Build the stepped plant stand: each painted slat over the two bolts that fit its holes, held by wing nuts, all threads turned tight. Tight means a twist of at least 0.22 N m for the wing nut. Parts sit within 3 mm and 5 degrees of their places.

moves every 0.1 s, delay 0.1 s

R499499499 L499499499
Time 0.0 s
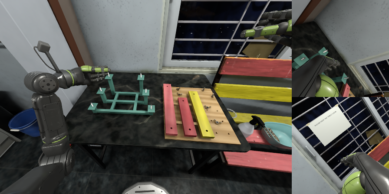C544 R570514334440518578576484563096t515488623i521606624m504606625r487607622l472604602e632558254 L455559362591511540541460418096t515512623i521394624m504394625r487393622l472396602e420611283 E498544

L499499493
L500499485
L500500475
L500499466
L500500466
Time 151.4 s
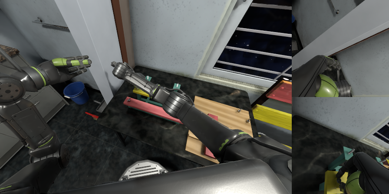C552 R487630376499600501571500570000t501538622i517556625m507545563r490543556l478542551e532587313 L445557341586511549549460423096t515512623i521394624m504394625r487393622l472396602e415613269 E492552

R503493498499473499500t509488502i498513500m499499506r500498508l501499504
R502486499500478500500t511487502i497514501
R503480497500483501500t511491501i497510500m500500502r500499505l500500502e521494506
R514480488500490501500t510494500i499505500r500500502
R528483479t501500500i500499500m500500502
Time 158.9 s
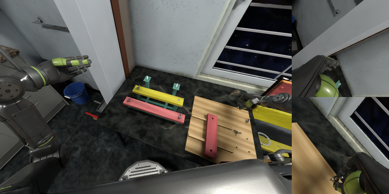C552 R645644348500600499496501600003t515533625i516557626m506545565r490542558l478541553e630556262 L444557342586511549549460423096t515512623i521394624m504394625r487393622l472396602e414613269 E492552

R453479501500475501500
R453481501501475501500
R453482501501475500500
R452483501500475500500
R453483501500475501500
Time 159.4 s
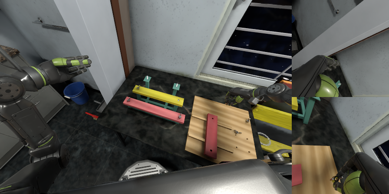C552 R620634349500600499452501588003t515533625i516557626m506545565r490542558l478541553e631552262 L444557342586511549549460423096t515512623i521394624m504394625r487393622l472396602e414613269 E492552

R453484501500475501500
R453485500500475500500
R452485501500475500500e495521513
R452485501500475501500
R452486501500475501500
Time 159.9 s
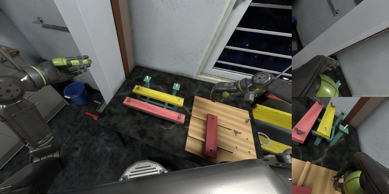C552 R595627350500600499417500556003t515533625i516557626m506545565r490542558l478541553e629562267 L445557342586511549549460423096t515512623i521394624m504394625r487393622l472396602e414613269 E492552

R452488500500475500500
R452488501500475500500
R452489500500475500500
R451490500500475500500
R452491500499475500500
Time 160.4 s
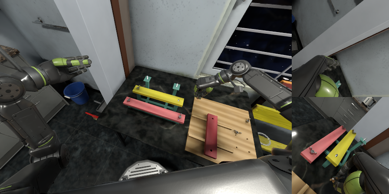C552 R570621350500600500401500512003t515533625i516557626m506545565r490542558l478541553e620575281 L445557342586511549549460423096t515512623i521394624m504394625r487393622l472396602e414613269 E492552

R453493501499476501500
R457496501500477501500e473510532
R467501500500483500500
R479504499500489500500
R489504498
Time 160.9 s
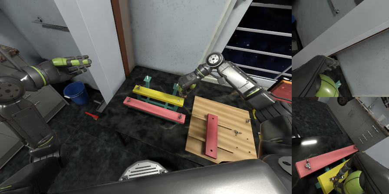C552 R551620351499600499403499476003t515533625i516557626m506545565r490542558l478541553e608580295 L445557341586511549549460423096t515512623i521394624m504394625r487393622l472396602e414613269 E492552

R497501498500498500500
hold
hold
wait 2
R499499499
R498499499
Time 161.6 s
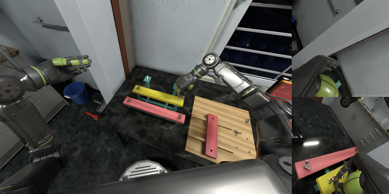C552 R550621351499600498403499474003t515533625i516557626m506545565r490542558l478541553e607581296 L445557341586511549549460423096t515512623i521394624m504394625r487393622l472396602e414613269 E492552

Rt502509497i501492497m500500499r500501499l500501499
hold
hold
R500500499
R500502499
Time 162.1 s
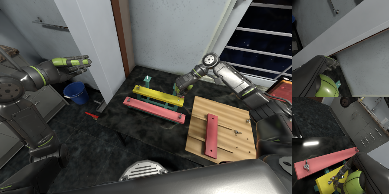C552 R549621351499600499403499474003t516534624i516558626m506545564r490542557l478542552e607581296 L445557341586511549549460423096t515512623i521394624m504394625r487393622l472396602e414613269 E492552

R500504499
R500504499501500500500
R500504499
R500504499
R500504499
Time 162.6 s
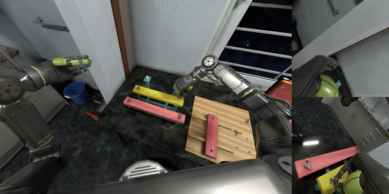C552 R550624351499600499403499474003t516534624i516558626m506545564r490542557l478542552e607582296 L445557341586511549549460423096t515512623i521394624m504394625r487393622l472396602e414613269 E492552

R500504499
R500504500
R500504500
R500504499
R499504498t500509498
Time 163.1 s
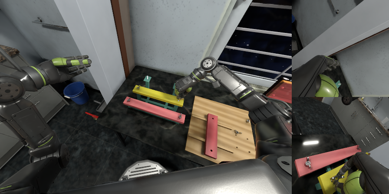C552 R550627351499600499403499474003t516534624i516558626m506545564r490542557l478542552e606583295 L445557341586511549549460423096t515512623i521394624m504394625r487393622l472396602e414613269 E492552

R499504499
R499504499
R500504499
R500499499
hold
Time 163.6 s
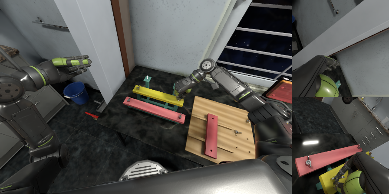C552 R550628351499600499403499474003t515533625i516557626m506545564r490542557l478542552e606584295 L445557341586511549549460423096t515512623i521394624m504394625r487393622l472396602e414613269 E492552

hold
hold
hold
hold
R500499498t500508498i501493498
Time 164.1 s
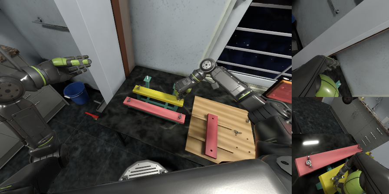C552 R550628351499600499403499474003t515533625i516557626m506545564r490542557l478542552e606583295 L445557341586511549549460423096t515512623i521394624m504394625r487393622l472396602e414613269 E492552

Rt500504499i501497499
R501498498500500499500t500499500i500501500
R503497498t501497500i500502500
R503497497t500495500i499504500
R503497498501500500500t500488499i499514499m500499503r500500502l500499502
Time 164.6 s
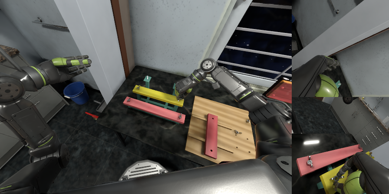C552 R551628350500600499403500474007t515530625i516560626m506545564r490542557l478542552e607583295 L445557341586511549549460423096t515512623i521394624m504394625r487393622l472396602e414613269 E492552

R504498504t500491500i499512500m500499505l500498504
R505498510m500501504r500498506l500500503
R507498511t500499500i500502500m500501504l501499504
R510499509m500501503r500500504l501499504
R512499504r500500502
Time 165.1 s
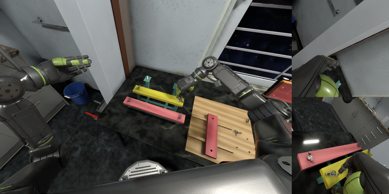C552 R555628355500600500403500474021t515522624i515571626m507545570r490541563l478540557e606582296 L445557341586511549549460423096t515512623i521394624m504394625r487393622l472396602e414613269 E492552

R514499500m500500502r500500502
R515499494
R514499488r500500502
R507499483m500499501
R499499481
